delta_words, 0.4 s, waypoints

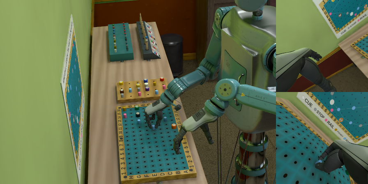R -4 1142 1623, -6 100 0, -100 -6 1, 4, tips 15 32 125, 16 57 126, 6 45 63. L 127 861 1104, 0 100 0, 97 0 25, 96, tips 15 12 123, 21 -106 124, 4 -106 125. Base. Camera 1189, -3 51 86, 100 6 0

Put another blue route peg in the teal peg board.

R down 4 close 4t500508498i501493498m500500500 L right 0 B500500500
